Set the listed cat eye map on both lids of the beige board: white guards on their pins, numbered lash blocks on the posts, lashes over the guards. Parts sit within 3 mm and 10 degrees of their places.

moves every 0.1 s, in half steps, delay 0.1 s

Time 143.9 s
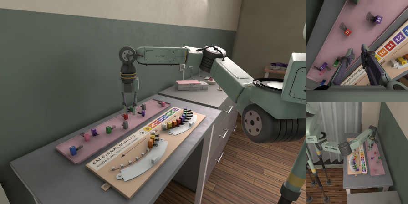C522 R474580427500600499599500488023e564523433

R472502551500588500500e477490491
R479506541501572502500e482494494
R486508530501554502500
R491510518501532502500
R495512509502516499500
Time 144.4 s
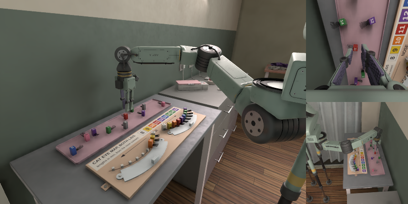C522 R469581436500600499576500435023e559523432

R498510504
R500506500
hold
hold
hold
R500512500
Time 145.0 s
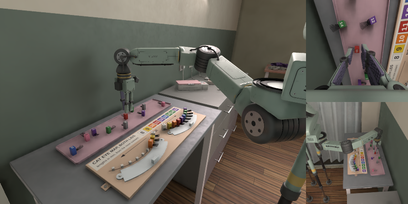C522 R469583437501600500575500433023e559523432

R499524498
R499530498
R499524498
R500516500
R501510502
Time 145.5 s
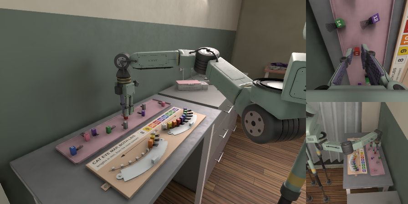C522 R469588436501600500575499433023e558525433

hold
R500502500
hold
hold
R500500500498500501485
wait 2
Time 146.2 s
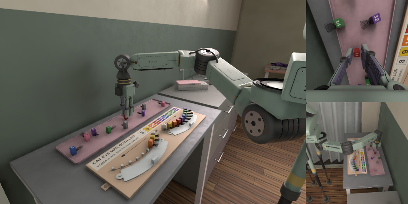C522 R469589436500600499575499433016e559526433

hold
hold
hold
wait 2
R500496500
R500480500
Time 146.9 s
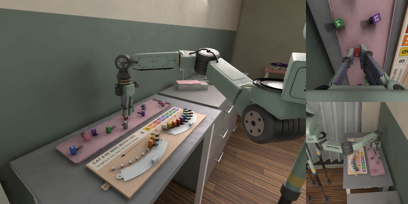C522 R469589436500600499575499433014e559526433

R500462500
R500450497502496499500
R504448492502490499500
R508456481500472500500
R515466467500452500500
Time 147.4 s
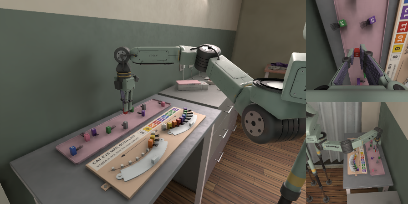C522 R469579435500600500578500437014e559521431

R522482451500428500500
R524494438500410500500
R528500433499400498500
R528500433499398498500
R528500433499400498500e513522510
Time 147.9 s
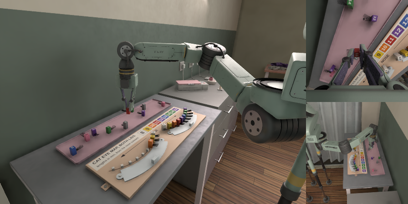C522 R475575421500600501600500504014e565521433

R529500432499398498500
R528502430499398498500
R528500430499398498500
R529500432499400498500
R528500433497400500500
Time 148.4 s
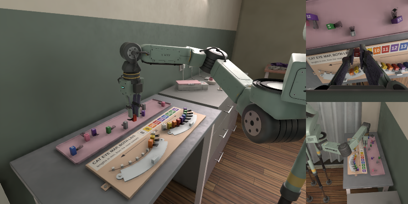C522 R482575404500600501558499581014e566527435

R528500433497398500500
R527500432500398500500
R527500432500400500500e489500499
R528502430499400498500e487496497
R529500432499398498500
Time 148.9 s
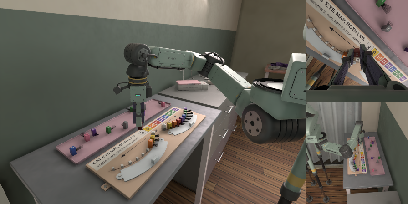C522 R490575385500600500465500593014e564529435

R526502434500400500500
R523508443500414500500e485492494
R520516455499434498500e491488495
R514524470499456498500
R507530484499474498500
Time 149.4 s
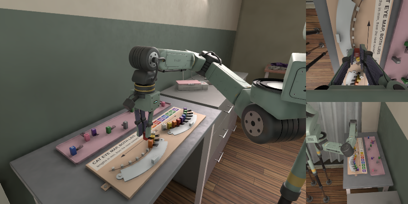C522 R496577372500600500415500553014e559530435

R502528493500490500500
R500520497
R500512500
hold
R500500503500500500500
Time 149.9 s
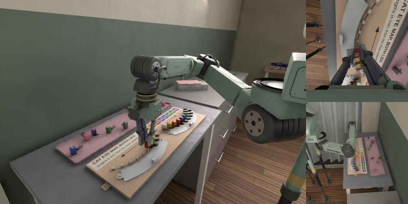C522 R496583371500600500411500546014e559533435

hold
hold
hold
R500504500
R499508498
R499512498
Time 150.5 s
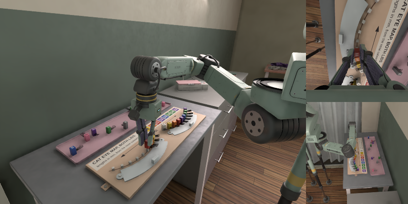C522 R496584371500600500411500546014e559533435

R500512500
R501512502
R500512500
R500512500
R500510500
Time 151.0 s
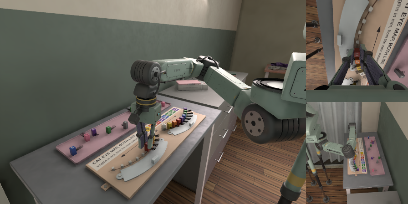C522 R496587371500600500411500546014e559534435

R500508500
hold
hold
R500502500500500500510
R500502500500500500509
hold
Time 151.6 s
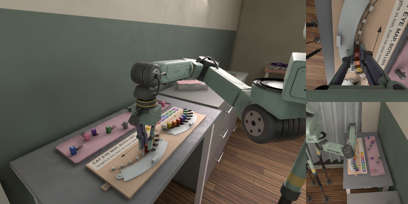C522 R496588371500600500411500546020e559535435

hold
R502498499
R500488500
R500478500
R496470501
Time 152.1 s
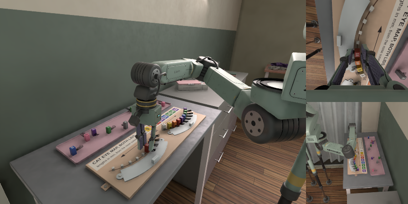C522 R496586371500600500411500546023e559534435

R488470505
R470474514500504500500
R451482525499508498500
R426490535499512498500
R406496543500514500500
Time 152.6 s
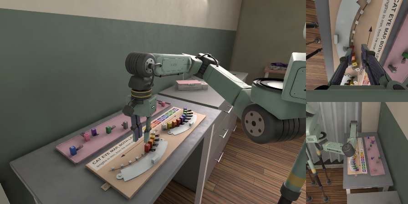C522 R489580374500600500413501550023e554531433

R400500549501516502500
R395500552501518502500
R394500551501518502500
R394500551501516502500
R396502550501516502500
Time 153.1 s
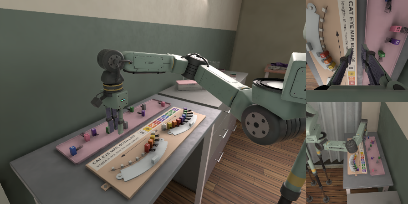C522 R463580386501600499421501562023e540531427

R397502551501516502500
R412504541503514503500
R431506533503510503500
R454510523501506504500
R475512513500504503500
